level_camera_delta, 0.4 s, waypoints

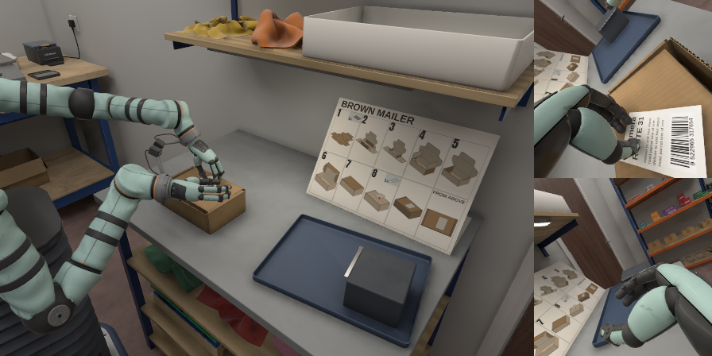R -110 453 703, 79 24 56, 59 -9 -80, 36, tips 12 15 104, 18 63 105, 3 64 105. L -169 534 866, 4 100 2, -89 2 46, 17, tips 11 -26 103, 18 -57 105, 3 -55 105. Base. Camera 1415, 0 52 85, 100 1 0

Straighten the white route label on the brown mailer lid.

R501501500500500500499t500500500i500500500m500500499 L500506502501488501508t502506501i500500500m500497500 B500501500
